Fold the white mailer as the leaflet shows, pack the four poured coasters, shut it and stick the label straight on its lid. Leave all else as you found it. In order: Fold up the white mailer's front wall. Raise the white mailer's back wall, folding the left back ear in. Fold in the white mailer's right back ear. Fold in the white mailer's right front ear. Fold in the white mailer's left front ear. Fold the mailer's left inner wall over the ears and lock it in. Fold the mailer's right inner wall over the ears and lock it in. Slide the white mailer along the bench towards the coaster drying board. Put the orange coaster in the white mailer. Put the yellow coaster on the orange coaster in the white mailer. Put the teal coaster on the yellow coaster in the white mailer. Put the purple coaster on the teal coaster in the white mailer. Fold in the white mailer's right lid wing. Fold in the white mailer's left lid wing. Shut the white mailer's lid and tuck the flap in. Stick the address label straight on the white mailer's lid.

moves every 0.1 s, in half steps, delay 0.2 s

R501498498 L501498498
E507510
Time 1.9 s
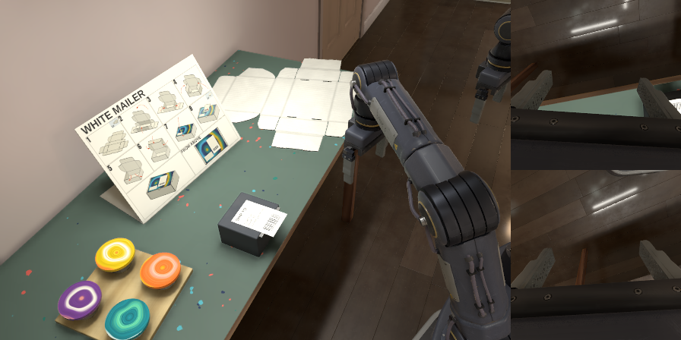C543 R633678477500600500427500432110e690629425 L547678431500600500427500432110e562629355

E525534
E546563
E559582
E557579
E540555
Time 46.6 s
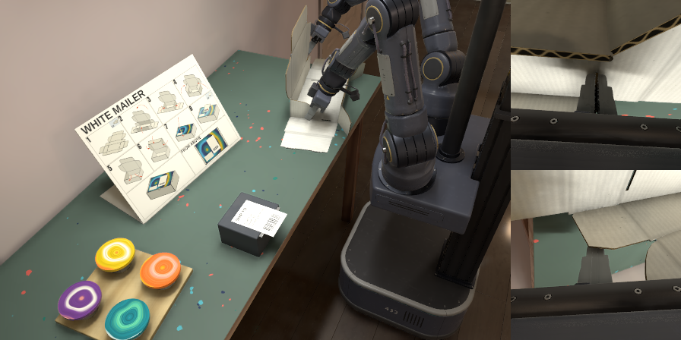C543 R527708615440574469498461408000e621624604 L524719538457589514469500405003e565608480

R555504429509508487500 L498520496498498496500
R522504421511508486500
R496502422514508487500
R471500432514508489500
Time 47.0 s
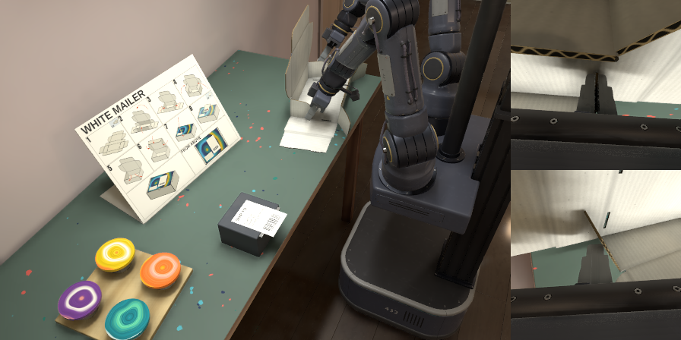C543 R540709603445580476491465407000e630617594 L524719538457589515468501405003e564608480

R457500443512508492500
R442500463511506495500
R436500478509504496500
R455498490
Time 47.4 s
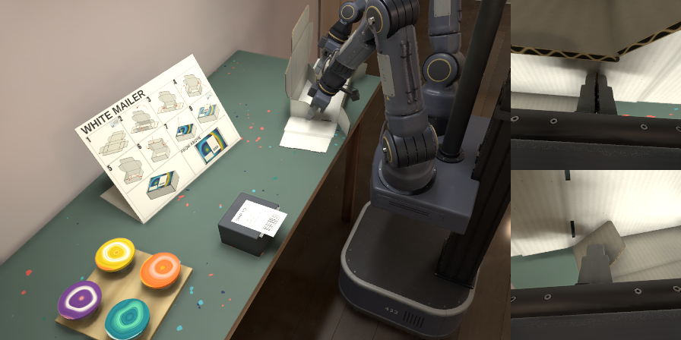C543 R534709590449585487484475404000e627613588 L524719538457589515469501405003e565608480

R489498501500500500510
R537492513495498503500
R575484522491496504540
R579456522493496503540
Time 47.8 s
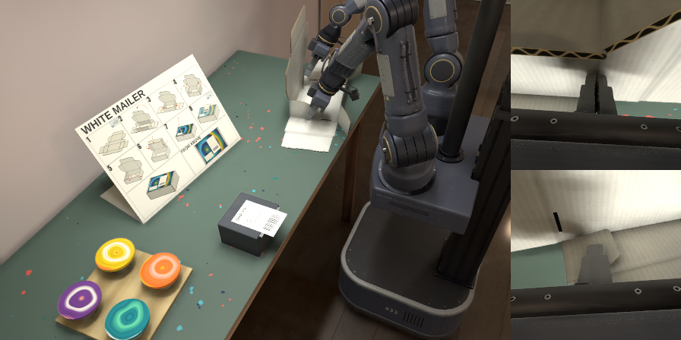C543 R528709589451586489483478404000e619614587 L524719538457589514470501405003e564608480

R570434511495498498540
R579444489489498487540
R594470470484498477540
R605486460481496469534
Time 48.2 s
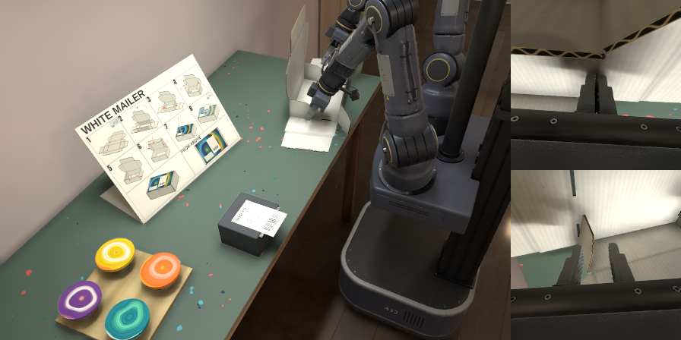C543 R544699592450585484484473405039e636611583 L524719538457589514470501405003e564608480

R609492459480496468500
R609494459480496468500
R602494462481498469500
R566496475488498479500
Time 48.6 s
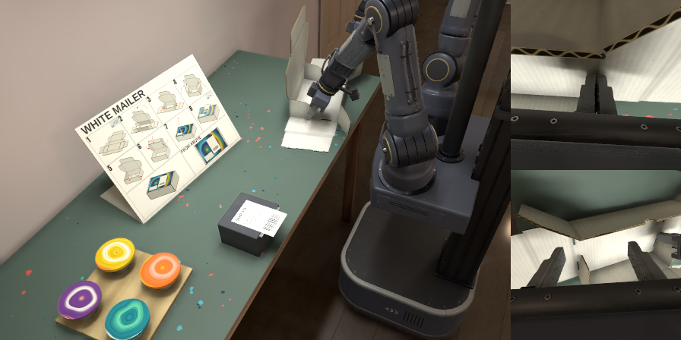C543 R566696585469591471480464409080e648609574 L524719538457589514470501405003e564608480

hold
R503500496
R499500498499500498500
R500506500
